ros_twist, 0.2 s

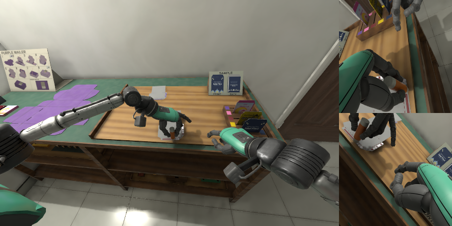R 449 -47 815, 15 10 -98, 82 54 18, 0, tips 32 78 94, 28 110 121, 5 40 64, -10 37 58, -22 37 55. L 481 138 809, -4 -7 -100, -49 87 -4, 12, tips 16 -32 124, 21 -59 127, 4 -58 126, -21 -132 109, -20 -37 55. Base. Head 18 29. Camera 190 28 1204, 69 27 -67, 30 -95 -7

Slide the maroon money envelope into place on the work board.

right_twist: {linear: {x: 0.000, y: 0.000, z: 0.000}, angular: {x: 0.00, y: 0.00, z: 0.00}}
right_gripper: {position: 0.000}
right_thumb: {thumb_x: 0.000, thumb_y: 0.000, thumb_z: 0.000}
right_index: {index_x: 0.000, index_y: 0.000, index_z: 0.000}
right_middle: {middle_x: 0.000, middle_y: 0.000, middle_z: 0.000}
right_ring: {ring_x: 0.000, ring_y: 0.000, ring_z: 0.000}
right_little: {little_x: 0.000, little_y: 0.000, little_z: 0.000}
left_twist: {linear: {x: -0.006, y: 0.020, z: 0.000}, angular: {x: 0.03, y: 0.00, z: -0.15}}
left_gripper: {position: 0.000}
left_thumb: {thumb_x: 0.000, thumb_y: 0.000, thumb_z: 0.000}
left_index: {index_x: 0.000, index_y: 0.000, index_z: 0.000}
left_middle: {middle_x: 0.000, middle_y: 0.000, middle_z: 0.000}
left_ring: {ring_x: 0.000, ring_y: 0.000, ring_z: 0.000}
left_little: {little_x: 0.000, little_y: 0.000, little_z: 0.000}
cmd_vel: {linear: {x: 0.000, y: 0.000}, angular: {z: 0.00}}
head: {pan: 0.00, tilt: 0.00}
